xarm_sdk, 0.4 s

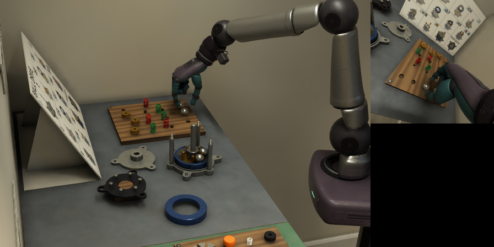R 533 -138 46, 0 0 -100, 97 26 0, 17, tips 15 25 124, 15 69 126, 6 44 74, -10 41 66, -21 39 60. Base. Camera 454 1466 844, 4 -88 -48, -100 -6 3
arm.set_servo_cartesian([532.7, -137.7, 46.4, -179.8, 0.1, 104.9])
arm.set_gripper_position(148)
arm.move_thumb(14.7, 24.7, 124.2)
arm.move_index(15.3, 69.3, 125.6)
arm.move_middle(6.2, 43.7, 74.0)
arm.move_ring(-9.6, 40.5, 65.5)
arm.move_little(-21.1, 39.1, 59.6)
base.move(0.0, 0.0, 0.0)

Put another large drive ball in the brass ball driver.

arm.set_servo_cartesian([536.6, -136.8, 20.7, -179.8, 0.1, 104.9])
arm.set_gripper_position(190)
arm.move_thumb(15.7, 21.8, 124.2)
arm.move_index(15.3, 72.3, 125.6)
arm.move_middle(6.2, 43.9, 74.2)
arm.move_ring(-9.7, 40.6, 65.7)
arm.move_little(-20.9, 39.4, 58.8)
base.move(0.1, 0.1, 0.0)
